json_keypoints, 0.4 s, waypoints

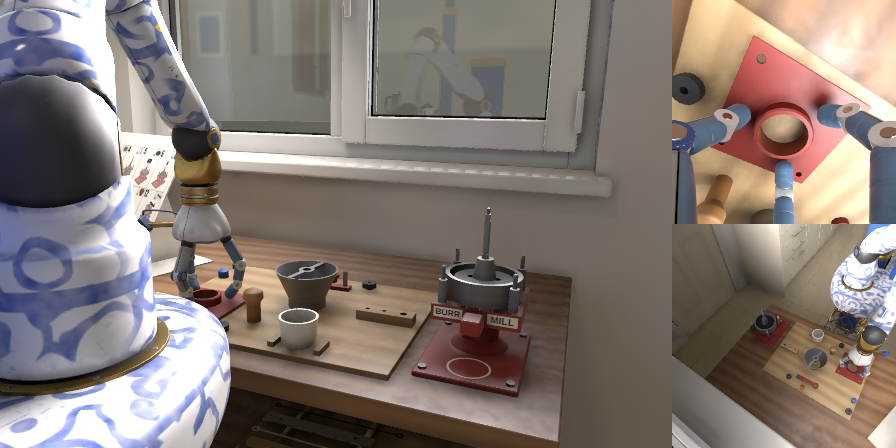R 454 172 34, 0 0 -100, 100 4 0, 64, tips 0 -41 147, 35 20 147, -35 20 147. Camera -244 -387 352, 89 41 -23, 42 -91 0
{"arm": {"points": [454.4, 171.7, 154.0, 411.9, 169.8, 34.1, 496.2, 173.3, 33.9], "thumb": [0.0, -40.5, 146.7], "index": [34.6, 20.2, 146.7], "middle": [-34.5, 20.0, 146.7]}}

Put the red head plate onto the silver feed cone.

{"arm": {"points": [453.6, 171.1, 150.7, 417.7, 169.8, 30.7, 489.5, 172.9, 30.7], "thumb": [0.0, -32.0, 146.7], "index": [27.1, 15.7, 146.7], "middle": [-27.0, 15.5, 146.7]}}
